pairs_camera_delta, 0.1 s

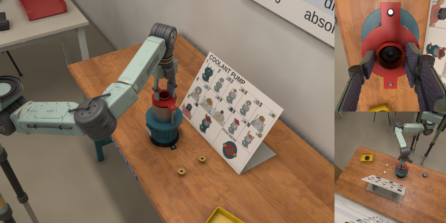R -12 -68 1284, 0 73 68, 87 -34 36, 46. Base. Camera 1809, 0 -73 -68

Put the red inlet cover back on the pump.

position x=+1 y=-1 z=+1 rotation rx=+0.0 ry=-0.4 rz=-0.3 grip=-10
